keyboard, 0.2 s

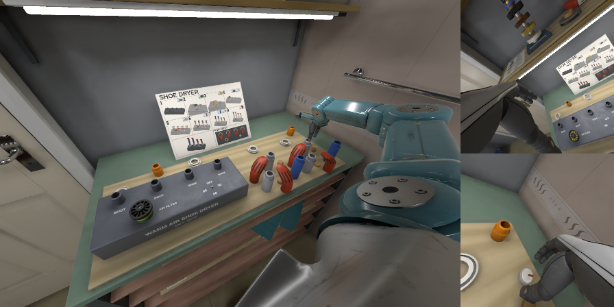R 411 440 651, 0 100 0, 61 0 79, 60, tips 15 10 124, 21 85 125, 5 85 126. L -157 -54 208, 0 100 0, 67 0 -74, 96, tips 15 12 123, 21 -106 124, 4 -106 125. Base. Camera 494, 0 64 77, 100 0 0

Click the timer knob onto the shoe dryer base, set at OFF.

R> f14 x8 thumb 0 3 0 index 0 -4 0 middle 0 -4 0
